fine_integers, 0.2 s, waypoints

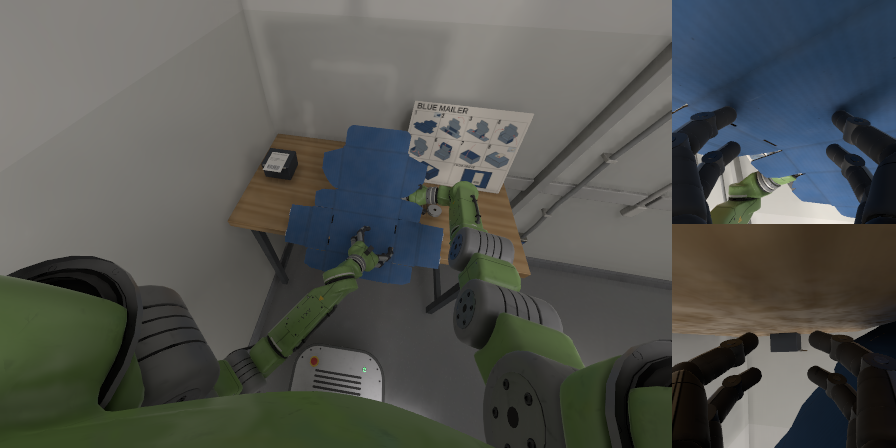R 698 -104 927, 26 87 -41, -96 29 2, 44, tips 18 -30 146, 18 30 147, -18 30 147, -18 -30 146. L 496 -72 902, 79 -39 -48, 55 79 25, 84, tips 17 50 146, 18 -50 146, -18 -50 147, -18 50 147. Base. Head 8 56. Camera 100 9 1579, 55 8 -83, 14 -99 0
69776,-10430,92651,-12382,16926,8145,4389,1833,-2984,14650,1842,3005,14669,-1842,3013,14661,-1842,-3016,14644,49607,-7181,90161,7653,19239,-1046,8417,1740,5000,14637,1842,-5018,14639,-1842,-5004,14693,-1842,4993,14669,0,0,0,1407,9765

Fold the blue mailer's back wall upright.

69864,-10418,92637,-12588,16894,8008,4392,1833,-2990,14648,1842,2925,14667,-1842,2934,14659,-1842,-2939,14643,50163,-6938,89191,7643,20300,-2276,8377,1940,5000,14637,1842,-5021,14687,-1842,-5032,14692,-1842,5022,14668,7,-4,1,1404,9765
